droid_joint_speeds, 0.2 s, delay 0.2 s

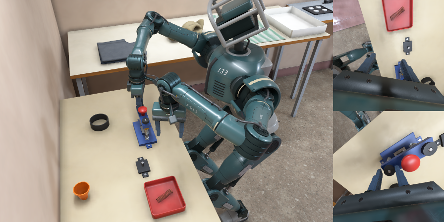R joints 118 17 -110 90 -62 81 85, 454 -36 927, -1 0 -100, 33 95 -1, 36. L joints 113 55 -89 109 110 -105 -56, 401 241 991, -1 0 -100, 92 -39 -1, 69. Torso joints 265. Base. Camera 613 945 1691, -21 -75 -63, -96 28 -1

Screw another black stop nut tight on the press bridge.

[0.05, 0.00, 0.04, -0.04, 0.05, 0.08, -0.02, 0.68, 0.00, 0.00, 0.00, 0.00, 0.00, 0.00, 0.00, 0.37, 0.000, 0.000, 0.000, 0.00]
